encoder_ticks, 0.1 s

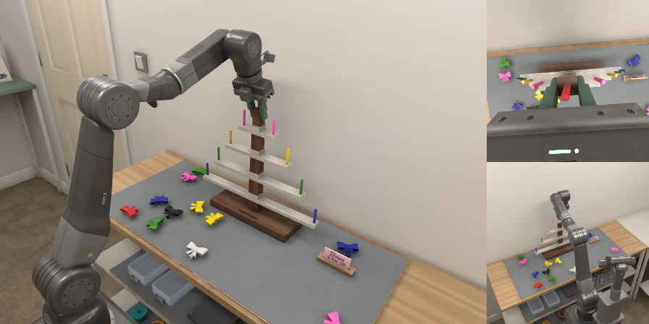R joints 4 30 38 2 90 -4, 663 -103 385, 35 0 -93, 1 -100 0, 29. Torso joints 336. Base. Camera -161 -703 773, 69 55 -48, 63 -78 2
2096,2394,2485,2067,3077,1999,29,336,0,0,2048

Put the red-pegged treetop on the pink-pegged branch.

2096,2396,2483,2068,3077,1998,44,336,0,0,2048
